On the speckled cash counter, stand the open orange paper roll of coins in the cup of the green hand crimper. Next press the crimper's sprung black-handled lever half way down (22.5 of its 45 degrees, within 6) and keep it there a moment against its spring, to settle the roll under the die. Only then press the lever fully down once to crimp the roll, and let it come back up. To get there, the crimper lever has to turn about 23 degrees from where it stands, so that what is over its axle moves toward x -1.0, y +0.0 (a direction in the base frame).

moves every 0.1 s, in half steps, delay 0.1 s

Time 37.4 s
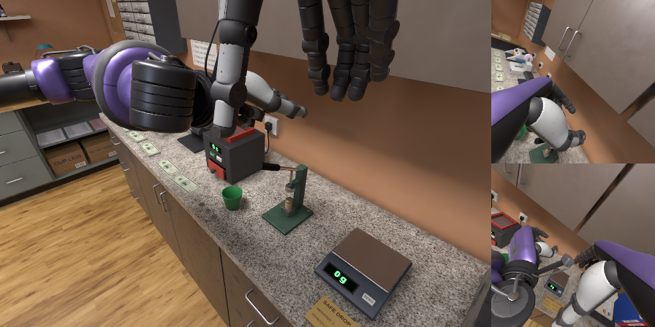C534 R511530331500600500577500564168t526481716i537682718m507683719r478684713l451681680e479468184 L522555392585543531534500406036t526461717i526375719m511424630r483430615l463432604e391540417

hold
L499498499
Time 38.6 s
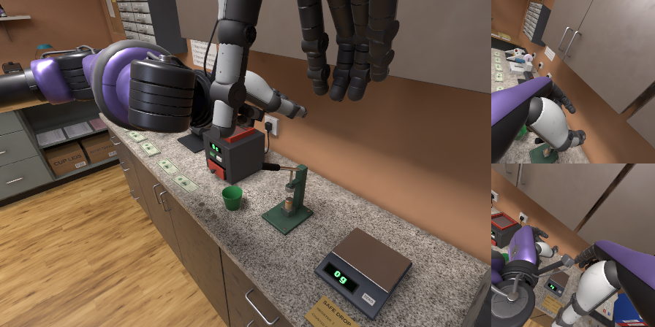C534 R511530331500600500577500564168t526481716i537682718m507683719r478684713l451681680e479468183 L522555391585543531534500406036t526461717i526375719m511424630r483430615l463432604e391540417

done
